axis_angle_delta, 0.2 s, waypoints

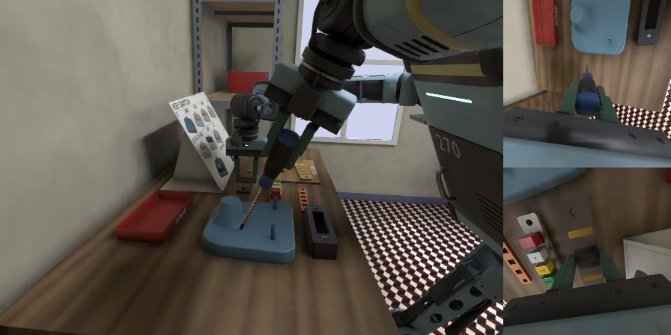R 574 -192 54, -1 0 -100, 100 0 -1, 39. L 483 199 241, 37 -18 -91, -89 20 -41, 29. Base. Camera 487 644 364, 8 -95 -31, -100 -9 2

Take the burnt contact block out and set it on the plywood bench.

right position: 0.0 0.0 -2.5; rotation: 0.10 -0.99 -0.08 0.2; gripper: 2.9
left position: 0.0 0.0 0.0; rotation: -0.45 -0.89 -0.06 0.1; gripper: 0.0
base: 0.0 0.0 0.0
